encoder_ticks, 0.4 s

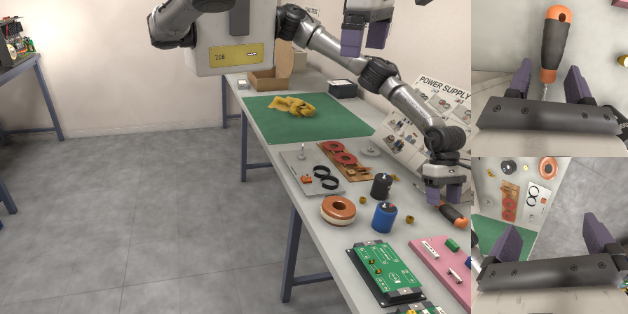R joints 112 -3 -95 50 -69 97 34, 601 66 1308, 3 3 -100, 34 -94 -2, 94. L joints 60 37 -71 50 -107 51 -3, 703 383 885, 41 -11 -91, -24 -97 0, 52. Torso joints 503. Base. Camera 1089 -418 1429, -79 32 -52, 38 92 0
3322,2011,968,2620,1260,3150,2437,94,2733,2468,1245,2621,829,2625,2016,52,503,0,0,2048

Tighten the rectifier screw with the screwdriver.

3322,2011,968,2620,1260,3150,2436,94,2730,2439,1248,2566,838,2610,1984,52,503,0,0,2048
